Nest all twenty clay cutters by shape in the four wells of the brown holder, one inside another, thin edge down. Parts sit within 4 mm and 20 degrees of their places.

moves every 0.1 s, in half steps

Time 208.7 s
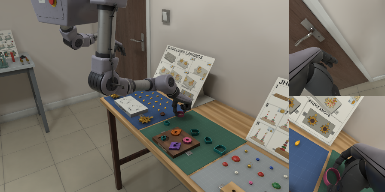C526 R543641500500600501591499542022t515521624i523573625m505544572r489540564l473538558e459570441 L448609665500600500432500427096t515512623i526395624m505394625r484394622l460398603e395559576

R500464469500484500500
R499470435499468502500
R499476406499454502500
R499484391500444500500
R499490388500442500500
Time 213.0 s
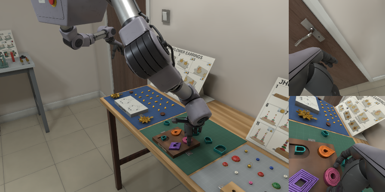C526 R542641444499600501514499599028t515517624i523576625m505544572r489540564l473538558e499532386 L448609665500600500432500427096t515512623i526395624m505394625r484394622l460398603e395559576

R500480500i500501500m500500502
R496472505500502500500t500504500i500497500r500500501
R492470516500508500500t500505500i499496500
R481476536500514500500t500505500
R472482557500522500500t500504500i500496500
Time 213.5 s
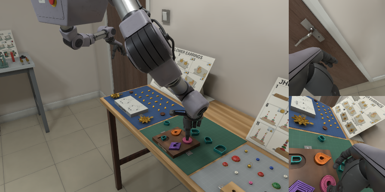C526 R540634448499600500519500598023t515520624i523573625m505543574r489540566l473538559e498528383 L448609665500600500432500427096t515512623i526395624m505394625r484394622l460398603e395559576

R467486569501528498500t500504500i500496500
R463492580500534497500t500501500i500499500
R458502592500540497500t500503499i500497499m500500498r500500498l500500499
R454514600500542497500t500501500i500498500m500500501r500499500l500500501
R454518600498540499500t500503500i500497500m500500499r500500499l500499500
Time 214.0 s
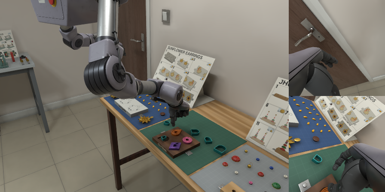C526 R531633467500600501546499589017t515524624i522569625m505544573r489540565l473538559e466551397 L448609665500600500432500427096t515512623i526395624m505394625r484394622l460398603e395559576

R463518583498532499500t500502500m500500499r500500499l500500499
R476514555498522499500t500500501i500500501m500500501r500500501l500499500
R487508525500512500500t500499500i500501500m500500501l500500501
Rl500500501
R500500500
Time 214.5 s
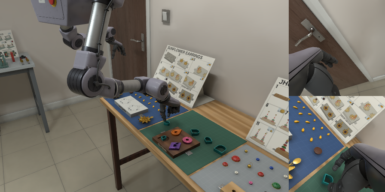C526 R523637483500600500565500576016t515525624i522568625m505543574r489540566l473537560e450561416 L448609665500600500432500427096t515512623i526395624m505394625r484394622l460398603e395559576

hold
R500502500
R501512498
R503524500
R502530501
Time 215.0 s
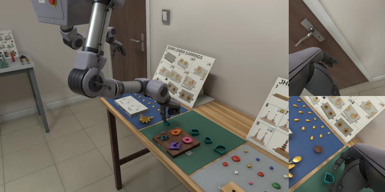C526 R524639483500600500564500576016t515525624i522568625m505543574r489540566l473537560e450561417 L448609665500600500432500427096t515512623i526395624m505394625r484394622l460398603e395559576

R499526502
R498518499
R500510500t500501500
R500504500t500504500i500497500
R500502500t500505500i500496500
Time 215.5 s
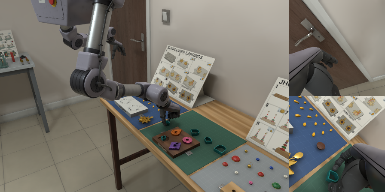C526 R524644483500600500564500576016t515525624i522568625m505543574r489540566l473537560e451562419 L448609665500600500432500427096t515512623i526395624m505394625r484394622l460398603e395559576

hold
Rt500504500i500496500
Rt500503500i500496500
Rt500501500i500498500
Rt501502499i500498499m500500499r500500499l500500499
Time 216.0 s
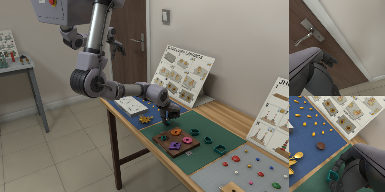C526 R524644483500600500564500576009t515530624i522564626m505543574r489540566l473537560e451562419 L448609665500600500432500427096t515512623i526395624m505394625r484394622l460398603e395559576

Rm500500497r500500498l500500498
R500486500t501505499i500496499r500500497
R500470500m500500497l500500498
R498462493500494500500t500504500m500500498r500501498l500501498
R496464483500486500500r500501498
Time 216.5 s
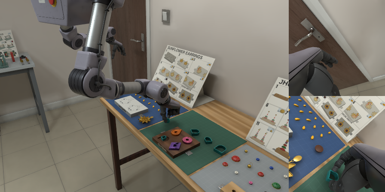C526 R523640483500600500564500577008t515530624i522564625m505544571r489540563l473537557e451561416 L448609665500600500432500427096t515512623i526395624m505394625r484394622l460398603e395559576

R494468467500470500500
R491474448500452500500
R489482437500442500500
R488490436500438500500
R488496436500440503500
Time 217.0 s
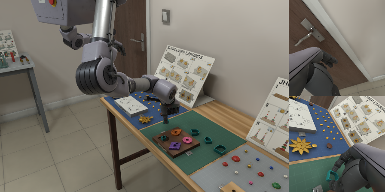C526 R521633469501600500525500597008t515530625i522563625m505544570r489541562l473538556e466548394 L448609665500600500432500427096t515512623i526395624m505394625r484394622l460398603e395559576

R486498435500440503500
R488500433502438501500
R488502433502438501500
R492502447499452502500
R495500465499466502500
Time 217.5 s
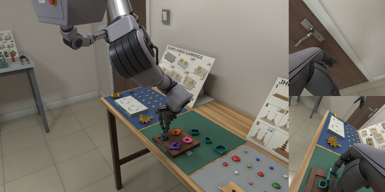C526 R517633453501600500473500596008t515530625i522563625m505544570r489541562l473538556e490530382 L448609665500600500432500427096t515512623i526395624m505394625r484394622l460398603e395559576

R495502481500480503500
hold
hold
hold
R501510498499506502500
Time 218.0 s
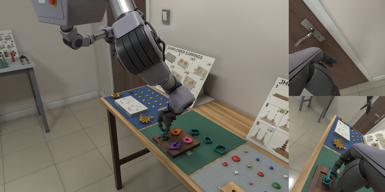C526 R517633451500600500464500593008t515530625i522563625m505544570r489541562l473538556e494528381 L448609665500600500432500427096t515512623i526395624m505394625r484394622l460398603e395559576

R501520498499510502500
R500522500
R499516502
R500514500
R500514500
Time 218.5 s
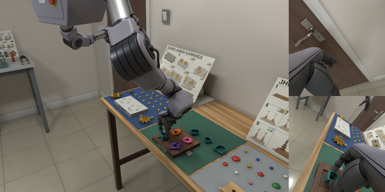C526 R517637450499600500468500595008t515530625i522563625m505544570r489541562l473538556e490534384 L448609665500600500432500427096t515512623i526395624m505394625r484394622l460398603e395559576

R500514500
R500514500
R502512501500498500500
R502508501
hold
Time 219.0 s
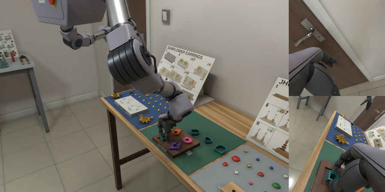C526 R517641451499600500468500595008t515530625i522563625m505544570r489541562l473538556e488537386 L448609665500600500432500427096t515512623i526395624m505394625r484394622l460398603e395559576

hold
hold
Rt501502500i500498500
Rt500499500i500499500
Ri500501500
Rt500499500
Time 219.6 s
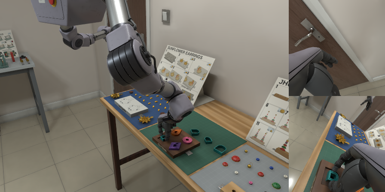C526 R517641451499600500468500595010t515529625i522564626m505544570r489541562l473538556e488537386 L448609665500600500432500427096t515512623i526395624m505394625r484394622l460398603e395559576

Rt500499500i500502500
hold
Rt500497500i500504500
Rt500496500i500502500m500500502r500500502l500500502
Rt500497500m500500503r500499503
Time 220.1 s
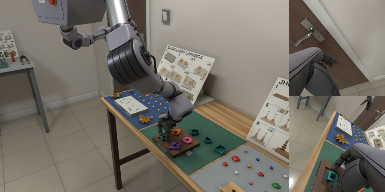C526 R517641451499600500468500595015t515526625i522568626m505543571r489541563l473538557e488537386 L448609665500600500432500427096t515512623i526395624m505394625r484394622l460398603e395559576

Rm500500503r500499503l500499503
R500494500m500500503r500500502
R500480500r500500502
R506470499500494500500t500498500i500502500
R517470498500486500500t500497500i500503500
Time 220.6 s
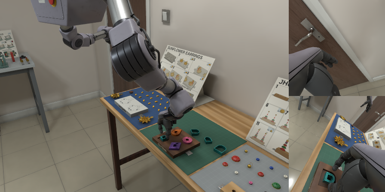C526 R518636451499600500465500594016t514524625i522568626m505543574r489540566l473537559e490534384 L448609665500600500432500427096t515512623i526395624m505394625r484394622l460398603e395559576

R541474497500474500500i500503500
R567476498500454500500
R588484497500440500500
R596492496500434500500
R595502495500434500500
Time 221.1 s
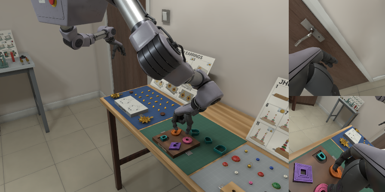C526 R538632449500600500425500567020t514522625i523571626m505543574r489540566l473537559e507536392 L448609665500600500432500427096t515512623i526395624m505394625r484394622l460398603e395559576

R595508495500432500500
R595514498498432499500
R595518498497434500500
R579518498497442500500
R556514502497458500500
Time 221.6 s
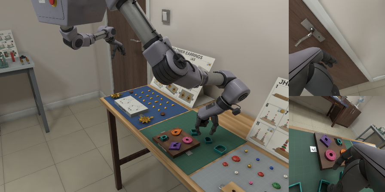C526 R561636448500600501401500516020t514522625i523571626m505543574r489540566l473537559e517553422 L448609665500600500432500427096t515512623i526395624m505394625r484394622l460398603e395559576

R528510500497474500500
R511506499
R503502500
hold
hold
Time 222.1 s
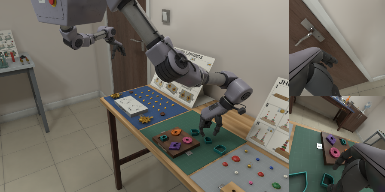C526 R564637448500600500400500508020t514522625i523571626m505543574r489540566l473537559e520555431 L448609665500600500432500427096t515512623i526395624m505394625r484394622l460398603e395559576

hold
R499514502
R499528502
R499532502
R500526500
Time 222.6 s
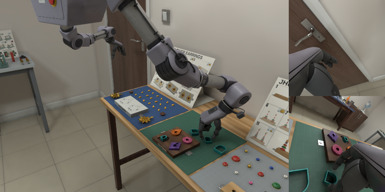C526 R564642448500600500400500508020t514522625i523571626m505543574r489540566l473537559e521556435 L448609665500600500432500427096t515512623i526395624m505394625r484394622l460398603e395559576

R501516498
R500508500t501504500i500498500
R500504500t501508500i500494500
hold
Rt500506500i499494500
